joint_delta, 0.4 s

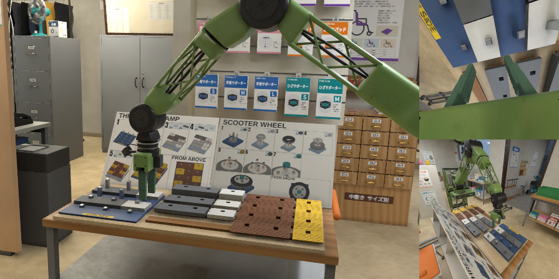R joints 4 51 87 0 41 -5, 967 -60 64, 1 0 -100, 1 -100 0, 60. Torso joints 586. Base. Camera 491 1097 478, 23 -95 -19, -97 -24 3

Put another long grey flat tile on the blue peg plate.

R509450632501419490510
